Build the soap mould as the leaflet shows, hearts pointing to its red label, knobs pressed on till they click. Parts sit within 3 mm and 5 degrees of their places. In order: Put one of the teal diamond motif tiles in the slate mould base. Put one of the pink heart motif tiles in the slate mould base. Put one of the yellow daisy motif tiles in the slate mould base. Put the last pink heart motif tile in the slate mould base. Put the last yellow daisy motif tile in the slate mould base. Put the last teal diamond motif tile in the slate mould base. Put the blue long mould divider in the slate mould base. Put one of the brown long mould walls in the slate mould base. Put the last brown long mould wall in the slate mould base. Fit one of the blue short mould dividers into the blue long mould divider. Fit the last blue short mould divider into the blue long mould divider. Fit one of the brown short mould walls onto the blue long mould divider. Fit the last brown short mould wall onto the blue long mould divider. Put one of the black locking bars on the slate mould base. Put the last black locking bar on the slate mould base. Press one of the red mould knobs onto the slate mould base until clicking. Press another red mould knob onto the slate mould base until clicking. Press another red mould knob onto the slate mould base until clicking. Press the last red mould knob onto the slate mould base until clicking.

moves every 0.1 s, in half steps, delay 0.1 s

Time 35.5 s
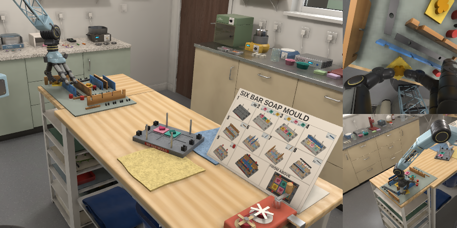C524 R346653699508599487585486450020t500476658i530613666m500519660r470617664e311505631

R500466500t500506498i500501499m500490496r500494504
R500482500i500500499r500496503
Rt500507497i500496502m500489495
Rt500508497i500492505m500487494r500503498
R502498499t500508496i500492505r500500499
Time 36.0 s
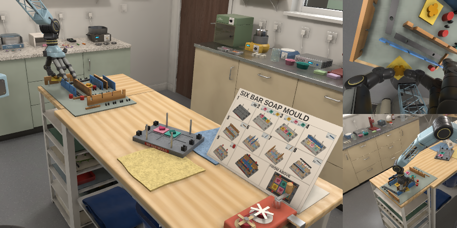C524 R346646699508599487585486450020t500476658i530611668m500519661r470609670e310501628

Ri500492505
Ri500493504m500487493
hold
hold
Ri500497501r500505497
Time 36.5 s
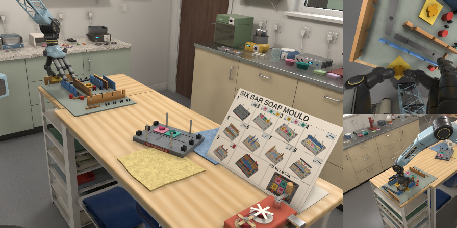C524 R346646699508599487585486450020t500476658i530600674m500519661r470603673e310501628

hold
hold
R508472493i500497501
R522446484
R550436461500498500500
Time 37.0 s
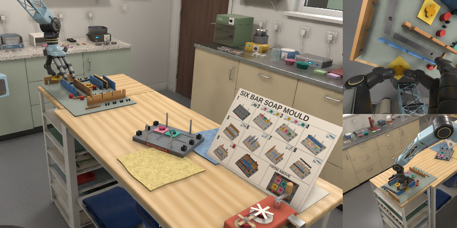C524 R347643698508599487585486450020t500476658i530596676m500519661r470608671e311499627

R576448440498494501500
R595466427498490501500
R601482420498488501500
R605494417497488499500
R606498416497486499500
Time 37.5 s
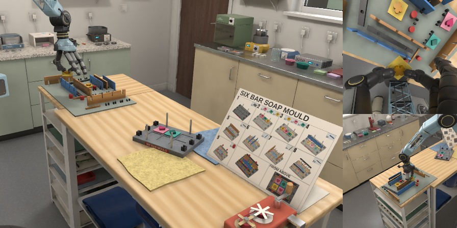C524 R369633681509599487589486457020t500476658i530595676m500519661r470608670e321486618

R606498415499486498500
R606498415499486498500
R605498417497486499500
R605500419497486499500
R606500416499486498500
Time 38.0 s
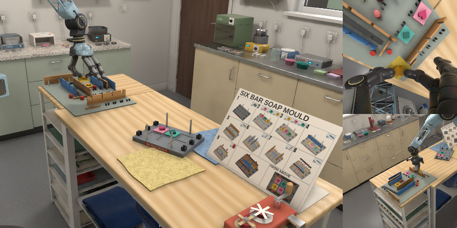C524 R397633660512599488594485469020t500476658i530595676m500519661r470608670e337480611

R606498415499486498500
R604498415499486498500
R605500417499488498500
R606500416499488498500
R606498416499486498500
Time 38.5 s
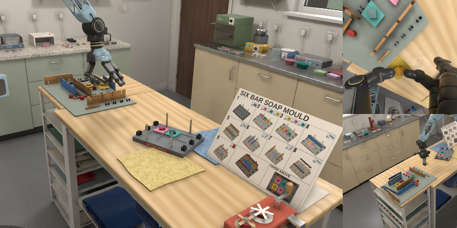C524 R425633638515598489597484481020t500476658i530595676m500519661r470608670e354476603

R604500415497486499500
R604500415499486498500
R605500417499486498500e577502448
R606498416499486498500
R606500416499486498500
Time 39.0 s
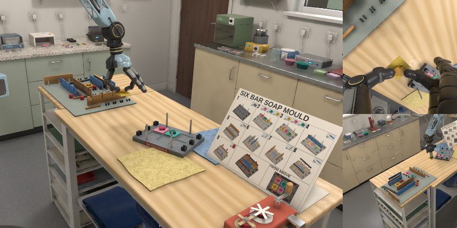C524 R453633616517598490598483495020t500476658i530595676m500519661r470608670e374477591

R604500415499486498500
R604500415502486499500
R606498415502486499500
R606500415499486498500
R603500418499486498500
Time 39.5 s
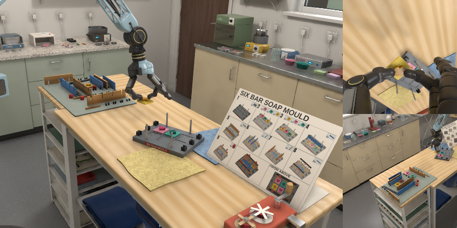C524 R482633594519598493598482508020t500476658i530595676m500519661r470608670e394480575

R603500418501486497500
R606498415501488497500
R604504415501488497500
R602506422501490497500
R590512429501494497500
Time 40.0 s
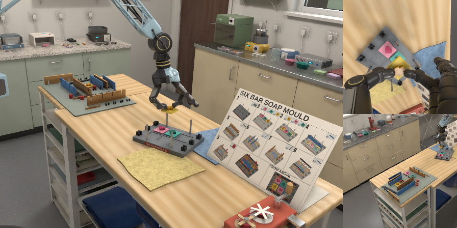C524 R509633572520598495596481520020t500476658i530595676m500519661r470608670e411487558

R573518441501496497500
R546522463
R525522481
R509514495
hold
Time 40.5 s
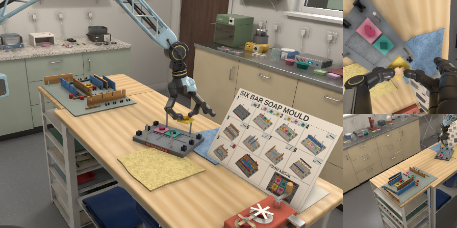C524 R524638561521598496596480522020t500476658i530595676m500519661r470608670e422497549

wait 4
R498500501
hold
hold
hold
R499520503
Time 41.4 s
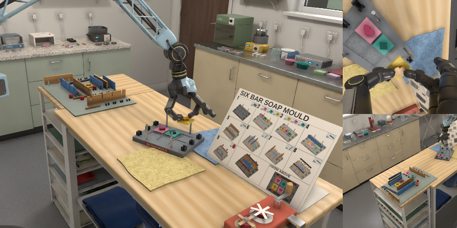C524 R524639561522598496595480522020t500476658i530595676m500519661r470608670e422498549

R497540503
R499558503
R500562500
R500560500
R500552500
